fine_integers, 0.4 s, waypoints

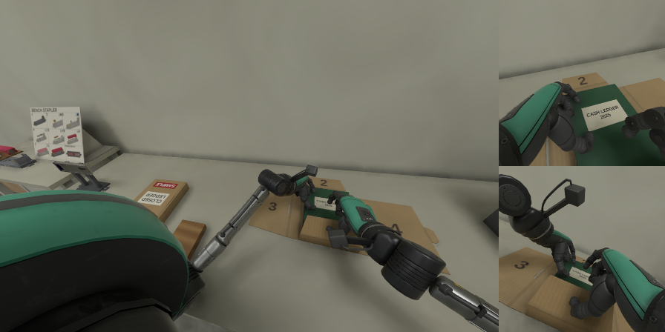R 484 102 85, 24 48 -84, 83 35 43, 40, tips 16 9 117, 15 85 118, 6 43 75, -10 40 66, -22 40 60. L 559 170 41, 22 -55 -81, -92 -38 0, 41, tips 15 -8 117, 15 -85 118, 6 -44 75, -10 -40 66, -22 -39 60. Base. Camera 130 58 495, 59 56 -59, 64 -77 -9
48372,10199,8499,-15462,-25424,-8623,4020,1573,925,11719,1471,8547,11813,611,4343,7455,-976,4046,6618,-2165,3957,5969,55886,17039,4055,22407,-14995,7270,4125,1477,-818,11725,1493,-8518,11835,619,-4369,7471,-961,-4029,6565,-2154,-3908,6003,0,0,0

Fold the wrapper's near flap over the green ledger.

50885,11242,6699,-15480,-25412,-8652,4000,1467,915,11721,1455,8560,11807,612,4344,7465,-980,4061,6610,-2103,3908,5991,55728,16951,2806,22340,-14966,7093,4241,1161,-842,11813,1302,-8597,11896,620,-4372,7498,-964,-4026,6563,-2085,-3897,5915,-29,-57,-1
